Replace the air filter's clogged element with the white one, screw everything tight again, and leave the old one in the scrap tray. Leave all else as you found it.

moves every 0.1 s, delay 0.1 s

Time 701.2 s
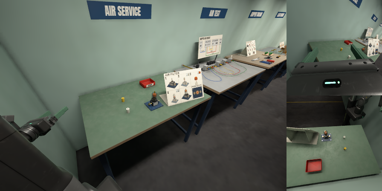C535 R392596352513507599593466490110e430516277

hold
B500497498
B501490493
R501500501 B501481486
B502471479
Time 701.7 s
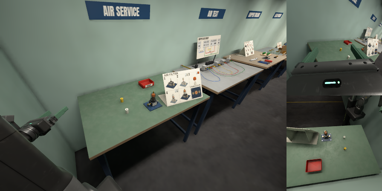C535 R392596352513507599593466490110e430516277

B502462473
B502454468
B502448462
B502442458
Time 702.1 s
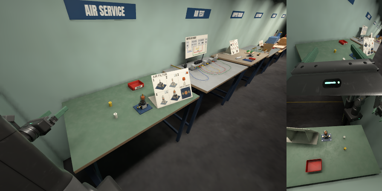C535 R392596352513507599593466490110e430516277

B502437454
B502433452
B502431451
B502431450
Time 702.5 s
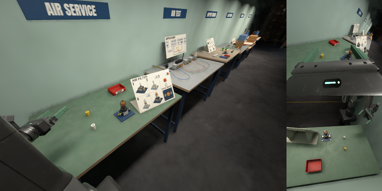C535 R392596352513507599593466490110e427516273

B502432451
B502434452
B502438455
B502443459
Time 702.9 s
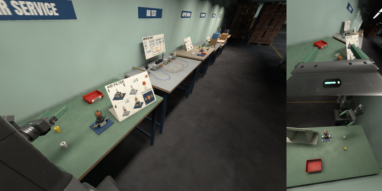C536 R392596352513507599593466491110e430516276

B502449463
B501456468
B501464474
B502473480
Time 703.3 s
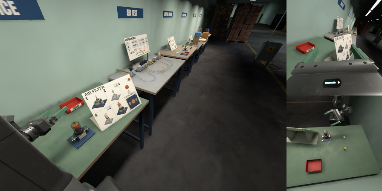C536 R392596352513507599593466491110e429516276

B502483487
B501492494
hold
hold
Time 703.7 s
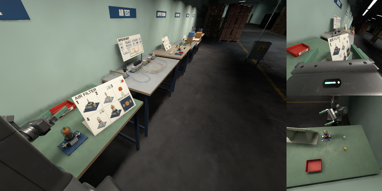C535 R392596352513507599593466491110e430516276

hold
hold
R500502501498501513466
R499505501496503527500
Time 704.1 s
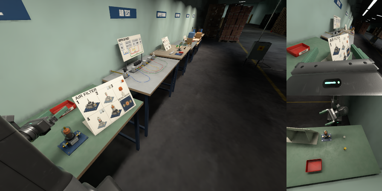C535 R392597352513509599596473490110e430515276

R499507501495506538500
R499509502494508545500
R499510502493510548500
R498510501493513548500
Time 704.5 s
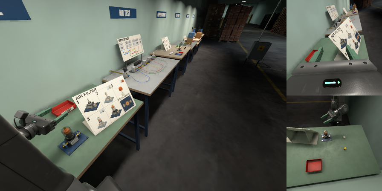C535 R391601353512526596592534479076e435514274

R498509501493516547500
R498510501493518546500
R498510501493520545500
R498509501493522544500
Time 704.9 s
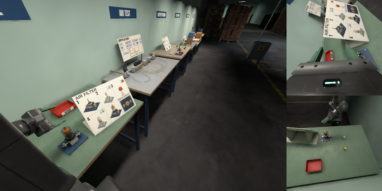C535 R390605353512545588541579454076e439513273

R498509501493524543500
R499509501492526542500
R498509501492528541500
R498509500492530539500
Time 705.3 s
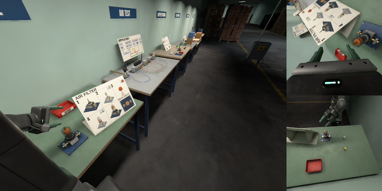C535 R389609354510562578468576443076e441513272

R498509500492532537500
R498508500492534536500
R498509500491536534500
R498509499491537532500
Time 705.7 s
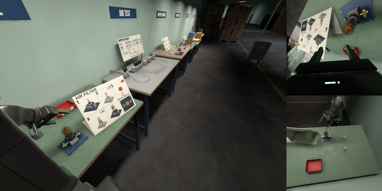C535 R388612354509575566417541464076e441513273

R498508500491539530500
R498508500491540528500
R498508499490541526500
R498508499490542524500
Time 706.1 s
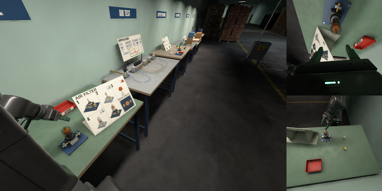C535 R387616354507587550402497518076e439513275

R498507499490543522500
R498508500490545520500
R498508499489546517500
R498507499489546515500
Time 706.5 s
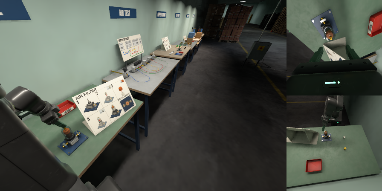C535 R386620354504596529447478582076e435515280

R498506499489546513500
R498506499489547511500
R498506499489545508500
R498506499489541505500
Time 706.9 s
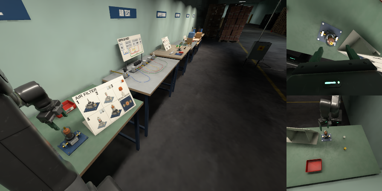C535 R385623353501600510516490598076e432517285

R499504499491532503500
R499502499494521502500
R500501499498510501500
hold
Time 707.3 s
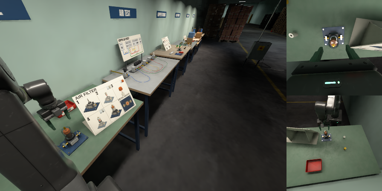C535 R384625353500600500549500587076e430518289

R501499499500500500500
hold
hold
hold
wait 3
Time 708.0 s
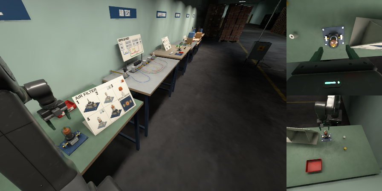C535 R384625353500600500549500587076e430518289

R501499499
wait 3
R501510497500501500496
R500521495500502500500
R500532496
R500537498500501500506
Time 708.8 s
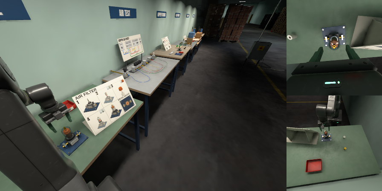C535 R384633352500600500550500587072e427519291

R501534499
R501525499
R501515499
R501508499
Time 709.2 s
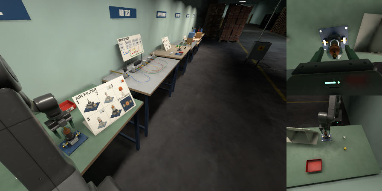C535 R384645352500600500551500586072e421523296

R501503499
R501501499
hold
R500499499500500500460
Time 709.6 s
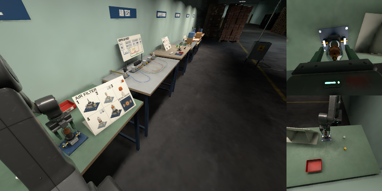C535 R384646352500600500551500586072e421523296

R500499499500500500460
R501500499500500500460
hold
R501499500500500500460
R500499499500500500460
R500499499500500500490
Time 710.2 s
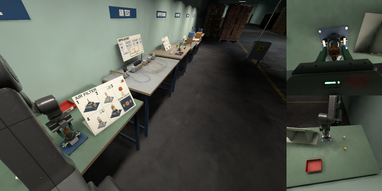C535 R384646352500600500551500586047e421523296

R500499499500500500490
R500499499500500500490
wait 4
R500499499500478500500
R500499499500455500500
R500499499500446500500
R500499499500445500500
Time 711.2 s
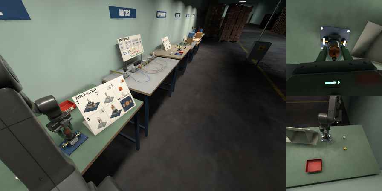C535 R384646352500600500521500598047e421523297

R500499499500446501500
R500499499500446501500
R500499499500446500500
R500499499500446500500
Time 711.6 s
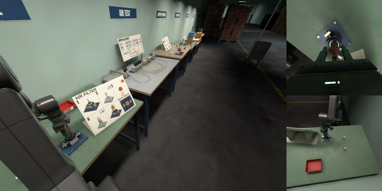C535 R385646352500600500435500576047e421523296

R500499499500446500500
R500499499500446500500
R499499500500446500500
R499499500499447500500
